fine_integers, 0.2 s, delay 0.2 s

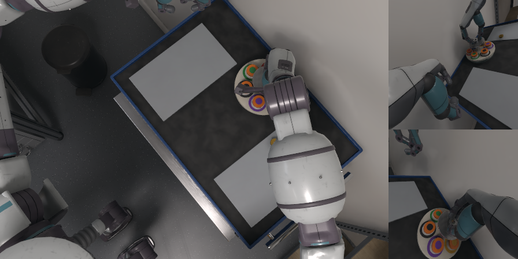R 840 75 124, 0 0 -100, 84 55 0, 18, tips 22 38 152, 34 76 154, 9 76 154. L 773 376 154, 0 1 -100, -82 58 0, 25, tips 24 -27 133, 25 -90 135, 9 -54 93. Base. Camera 486 -25 1042, 10 13 -99, 77 -63 0
83957,7514,12381,14954,27585,26,1803,2157,3766,15249,3398,7572,15425,920,7647,15433,77262,37615,15436,-14444,27862,64,2506,2425,-2653,13330,2500,-9020,13498,856,-5379,9267,0,0,0

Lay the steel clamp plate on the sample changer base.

83939,7531,11682,14953,27584,35,338,2277,5268,14792,3255,6877,15178,874,6857,15124,77225,37606,15471,-14441,27859,63,2490,2414,-2600,13331,2569,-9003,13487,858,-5413,9223,4,15,-1
